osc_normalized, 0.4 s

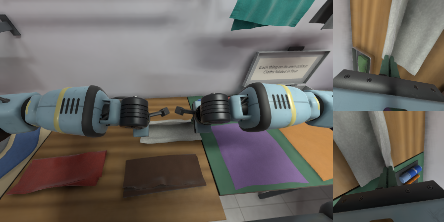R 536 -155 823, 52 -1 -85, 85 -2 52, 2. L 538 60 821, 51 1 -86, -86 1 -51, 2. Base. Head -5 45. Camera 226 -7 1210, 70 -6 -71, -9 -100 0

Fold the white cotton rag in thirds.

[-0.051, 0.003, -0.081, -0.005, -0.079, 0.000, 1.00, -0.056, 0.000, -0.078, -0.005, -0.082, -0.007, 0.95, 0.000, 0.000, 0.000, 0.000, 0.000]
